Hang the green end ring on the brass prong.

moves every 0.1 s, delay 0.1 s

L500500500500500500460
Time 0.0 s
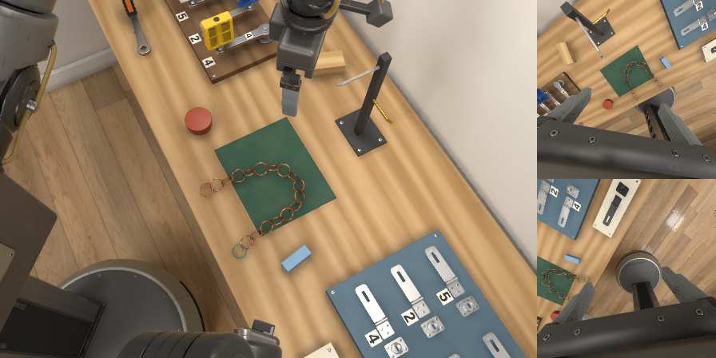C568 R495663249500600500471500404110e466572198 L514645352500600500471500404110e466558390

L495505503500503500460
L486512509499507500460
L475523516499513501500
L465533522498519501500
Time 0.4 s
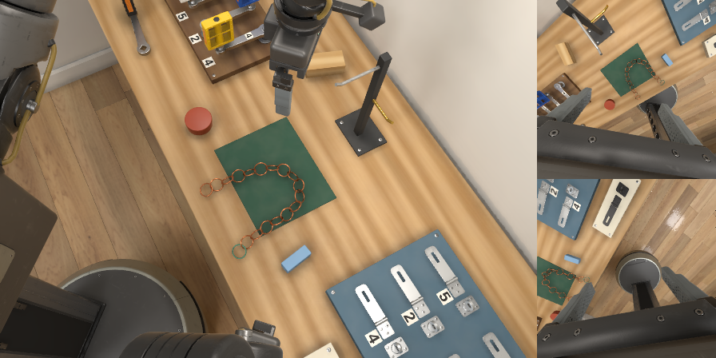C568 R496663249500600500471500404110e466572198 L510649355500600499463499407110e464561394

L458542524498525501500e478532535
L455547523497528501460e475538536
L455550518497531502460e479548535
L458550513496532501473e481561533
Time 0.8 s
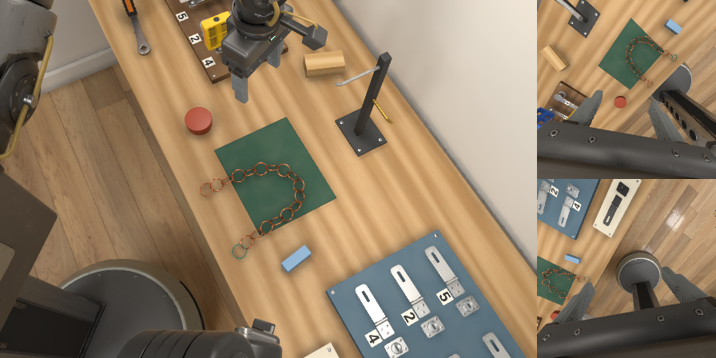C568 R495663249500600500471500404110e466572198 L493666364498600496433495426061e455576408

L462550506496534501500
L467550500496534500500
L472548493496534500500
L477546486496534500500
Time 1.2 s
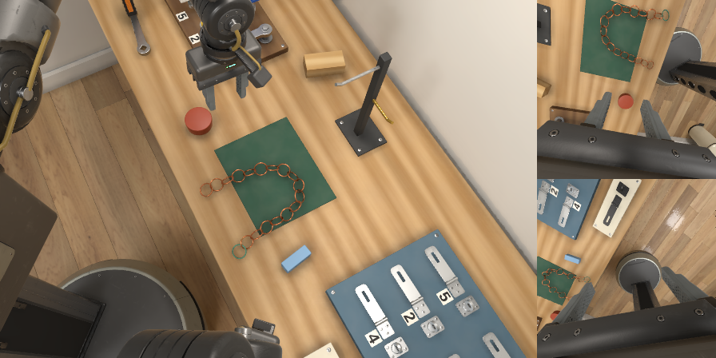C568 R495663250500600500471500404110e466572198 L481685365494600492408492462049e451595416

L483542479496533499500
L488539475495530499500e511581499
R500500500 L493534473495527499500e512575494
L497528473496523499500e518554488
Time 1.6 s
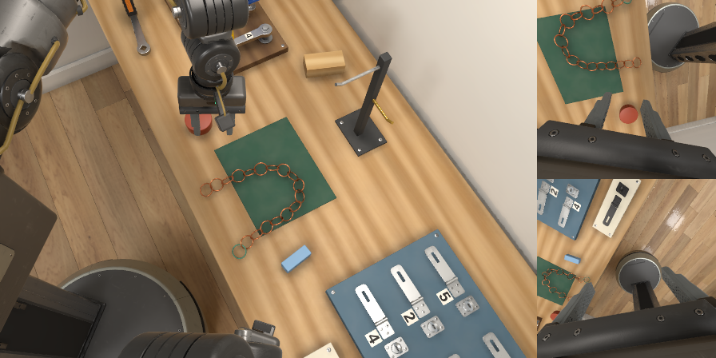C568 R496663249500600500471500404110e466572198 L475700356491599488400491502049e455621416

L501522474497520498500e522532486
L503518474498517498500e523524485
L503519471497518499500e525525482
L507524460496523499500e534532473
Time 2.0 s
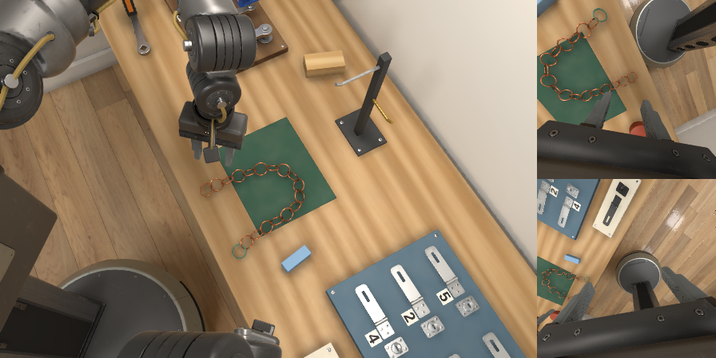C568 R495663249500600500471500404110e466572198 L476708346490599487404494527049e464632411

L511529448494527498500e542535462
L516529438494528497500e550531453
L519526438495522497500e549521450
L519521442498513498500e548510450
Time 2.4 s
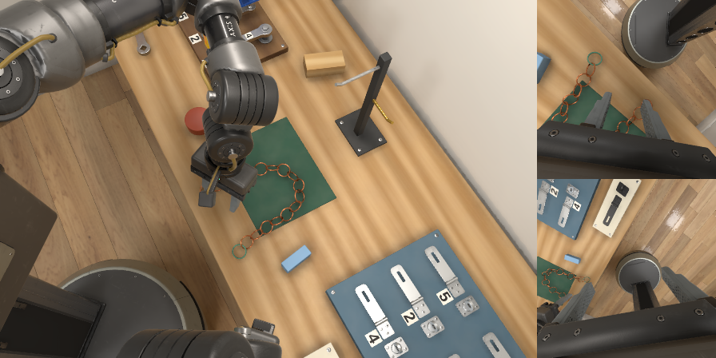C568 R496663249500600500471500404110e466572198 L481719325487598483419499558049e481644394

L517516451e541503453
L514511463e531498463
L510507476e519497476
L505504488e510497488
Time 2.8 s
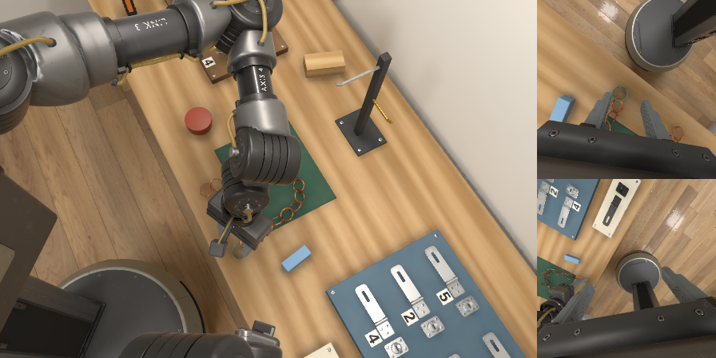C568 R496663249500600500471500404110e466572198 L487724310487598484421500561049e493644379

hold
hold
hold
L499505500
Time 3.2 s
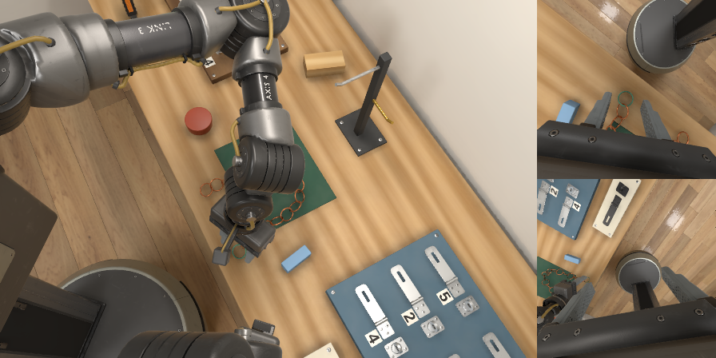C568 R495663249500600500471500404110e466572198 L487724309487598484421500561049e494644378

L499511499e500502499
L499516499e501501498
L500516500e500502499
L500513500e499504500
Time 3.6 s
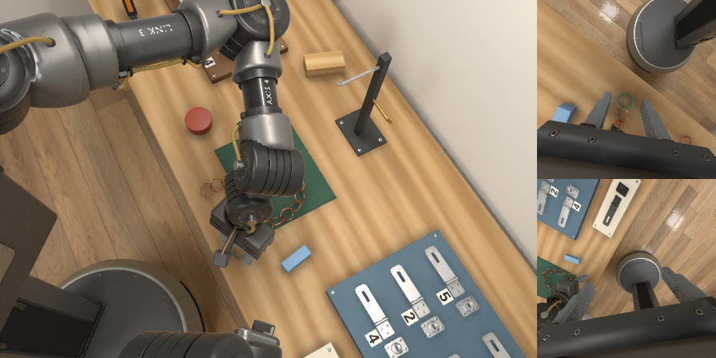C568 R496663249500600500471500404110e466572198 L487729308487598484421500561049e495645378

L500509500
L500505500
L500502500
hold
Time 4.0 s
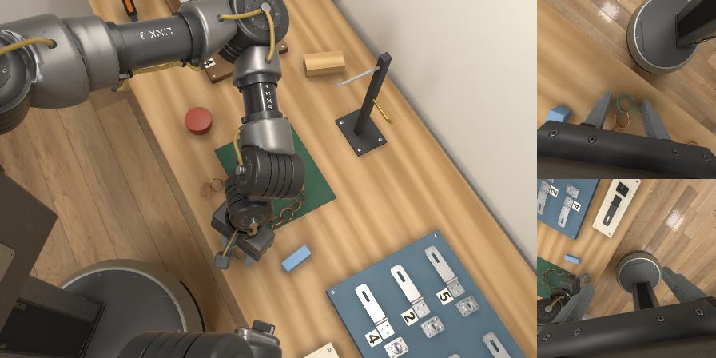C568 R495663249500600500471500404110e466572198 L487732309487598484421500561049e494646378

hold
L500500500500500500460
L500500500500500500460
L500500500500500500460
L500499500500500500460
L500500500500500500471
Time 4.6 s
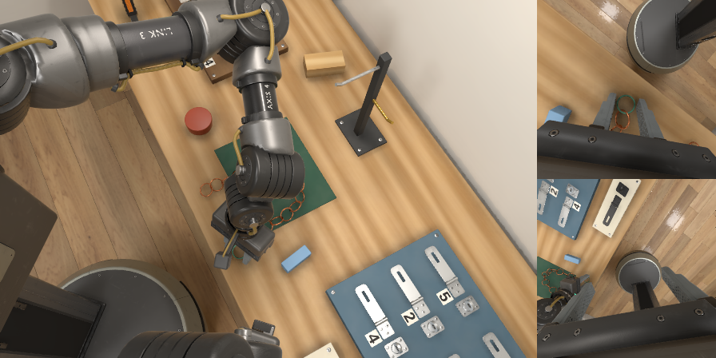C568 R496663249500600500471500404110e466572198 L487732309487598484421500561029e494646378

hold
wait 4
R500498500 L499498499
R500493500e500493500 L499493499e500493500
R500486500e500486500 L500486499e500485500
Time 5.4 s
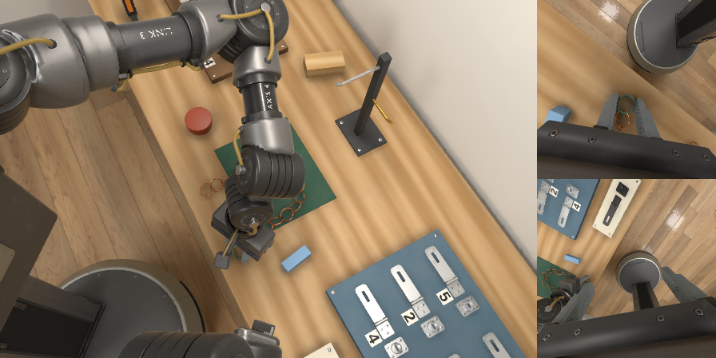C568 R496663249500600500471500404110e466571198 L487731308487598484421500561028e494645378

R499478500e500478500 L500478500e500478501
R499473500e499475500 L500473500e500474501
R499469500e498472500 L500469500e501472501
R500471500e499473500 L500471500e501473501
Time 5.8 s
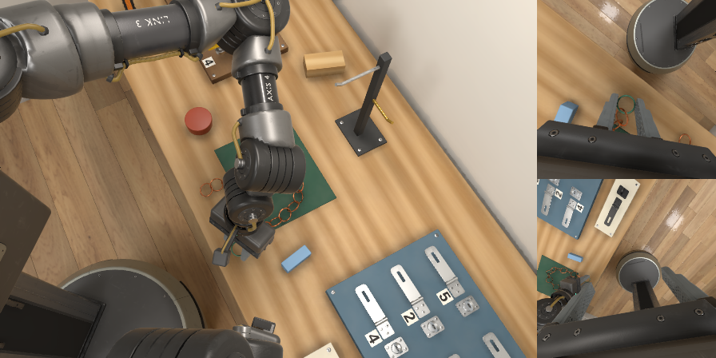C568 R495654249500600500471500404110e466562198 L487723308487598484421500561028e494636378

R500475499e500475500 L499475500e500475501
R500476500e500475500 L499475500e500475501
R500476500e500476500 L500476500e500476500
R499476500e500476500 L500476500e500476500
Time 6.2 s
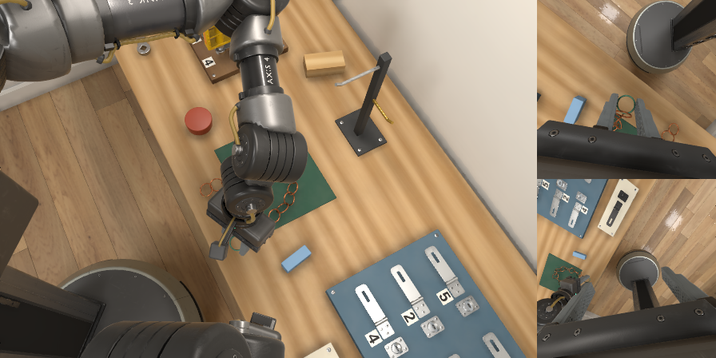C568 R496644249500600500471500404110e466552198 L487713308487598484421500561028e494627378

R499477500e500477500 L500477500e499477500
R500477500e500476500 L499476500e500476501
R500477500e500477500 L500476500e500476501
R500478499e500478500 L500478500e500477500
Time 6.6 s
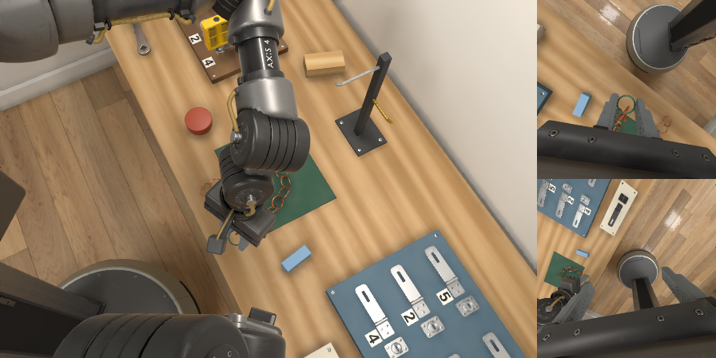C568 R496635249500600500471500404110e466543199 L487704309487598484421500561028e494618378

R499482500e502481499 L500482500e499480500
R500489499e502487500 L499489500e499486500
R500495500
L500499499
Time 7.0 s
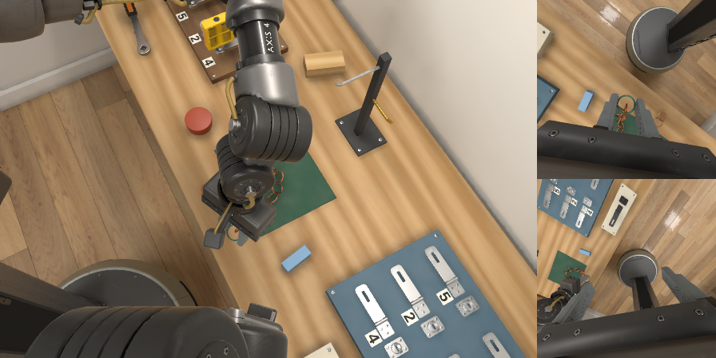C568 R495629249500600500471500404110e466538198 L487698309487598484421500561028e494612378

hold
R500499500
hold
hold
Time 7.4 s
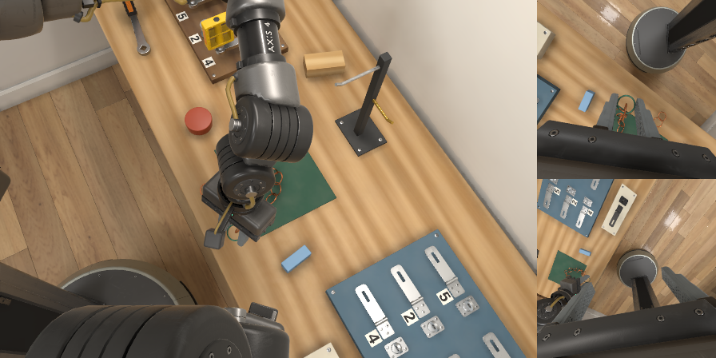C568 R496629249500600500471500404110e466538198 L487698308487598484421500561028e494612377

hold
L502500501
L510499505500496497500
L521499510501490494500
L534498515502483489500
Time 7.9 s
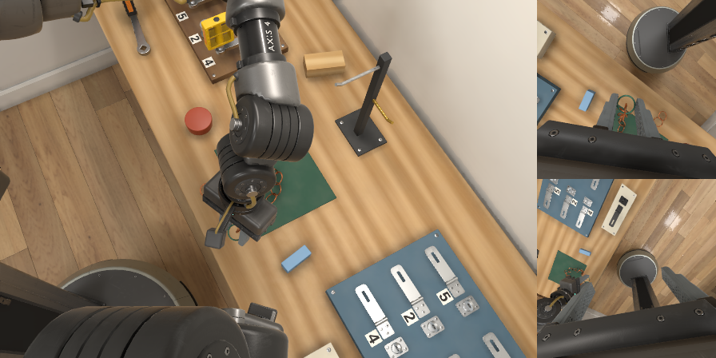C568 R496629249500600500471500404110e466538198 L489698309490598483419502559028e493611379

L544499519503478486500
L553499521504475484500
L559499522504472482500
L561498521504471481500
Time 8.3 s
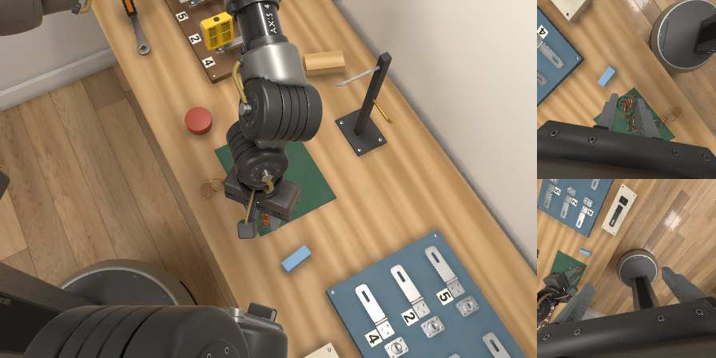C568 R495629249500600500471500404110e466538198 L506698316511599487407515534028e492610383

L560497522504470480500
L557497521505471479500
L556497520505471479500e510504482
L553498519505471478500
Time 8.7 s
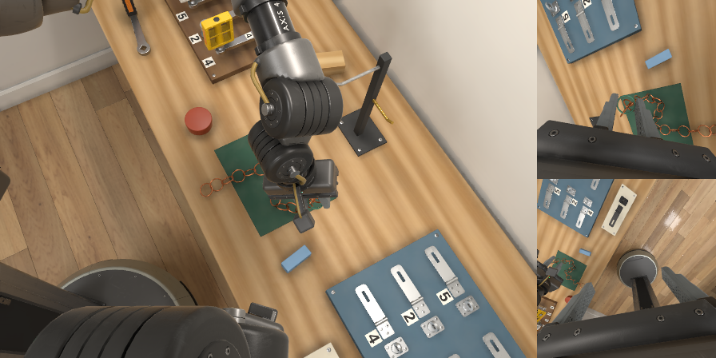C568 R495629249500600500471500404110e466538198 L528697324538592502407538500028e493611380

L550497520505471478500
L544497521506472478500
L541496521506472478500
L536496521506473477500
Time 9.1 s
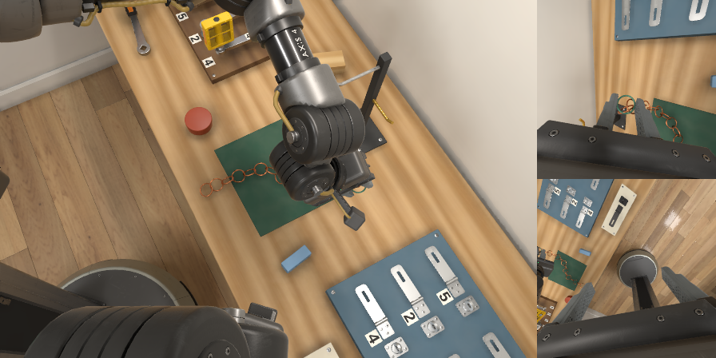C568 R496629249500600500471500404110e466538198 L547696332557578525427562471028e497616370

L532496521507474476500
L527495521508474475500e498534465
L523495522508475475500e491535469
L516496524509475475500
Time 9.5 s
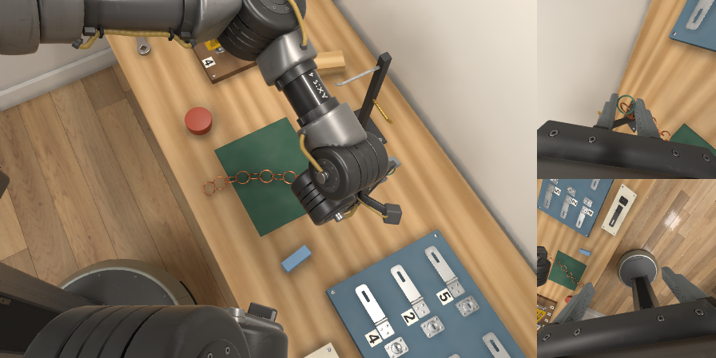C568 R495629249500600500471500404110e466538198 L559694340564556552462582458028e497626357

L512495524510476475500
L507494523511477475500
L505493522511478475500
L501494519511481477500
